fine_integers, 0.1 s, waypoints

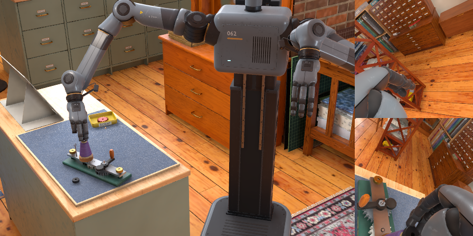R 439 -595 158, -1 0 -100, 89 46 -1, 18, tips 17 29 123, 25 64 124, 6 64 124, -14 43 56. L 557 215 432, 0 1 -100, -100 1 0, 96, tips 17 13 122, 29 -106 123, 6 -107 125, -18 -107 121. Base. Camera 1977 252 1094, -85 -26 -45, -27 96 -3
43935,-59545,15838,-16269,-26838,106,1836,1728,2883,12343,2504,6381,12446,560,6357,12382,-1355,4269,5621,55727,21459,43181,-22093,22263,130,9600,1695,1268,12195,2906,-10599,12348,560,-10691,12459,-1799,-10702,12099,0,0,0

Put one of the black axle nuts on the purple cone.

43929,-59560,15982,-20503,-23814,12,341,1883,4369,11907,2409,5631,12234,560,5746,12204,-1325,4118,5763,55808,21510,43263,-22207,22180,53,9600,1694,1268,12195,2906,-10599,12348,560,-10691,12459,-1799,-10702,12099,-3,-16,0
